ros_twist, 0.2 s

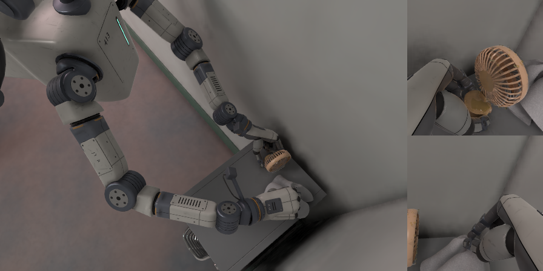R 611 -298 98, 44 41 -80, 85 11 52, 0, tips 18 37 125, 17 52 126, 6 45 63, -10 43 56, -22 42 51. L 567 -192 16, 34 -69 -64, -92 -39 -7, 25, tips 15 -18 124, 14 -71 125, 6 -45 62, -10 -43 56, -22 -42 51. Camera 440 -467 855, -12 38 -92, 99 13 -7

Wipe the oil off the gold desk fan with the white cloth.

right_twist: {linear: {x: -0.013, y: 0.014, z: 0.037}, angular: {x: -0.27, y: -0.26, z: 0.60}}
right_gripper: {position: 0.000}
right_thumb: {thumb_x: 0.000, thumb_y: 0.000, thumb_z: 0.000}
right_index: {index_x: 0.000, index_y: 0.000, index_z: 0.000}
right_middle: {middle_x: 0.000, middle_y: 0.000, middle_z: 0.000}
right_ring: {ring_x: 0.000, ring_y: 0.000, ring_z: 0.000}
right_little: {little_x: 0.000, little_y: 0.000, little_z: 0.000}
left_twist: {linear: {x: 0.000, y: 0.000, z: -0.002}, angular: {x: 0.00, y: 0.00, z: 0.00}}
left_gripper: {position: 0.010}
left_thumb: {thumb_x: 0.000, thumb_y: 0.000, thumb_z: 0.000}
left_index: {index_x: 0.000, index_y: 0.000, index_z: 0.000}
left_middle: {middle_x: 0.000, middle_y: 0.000, middle_z: 0.000}
left_ring: {ring_x: 0.000, ring_y: 0.000, ring_z: 0.000}
left_little: {little_x: 0.000, little_y: 0.000, little_z: 0.000}
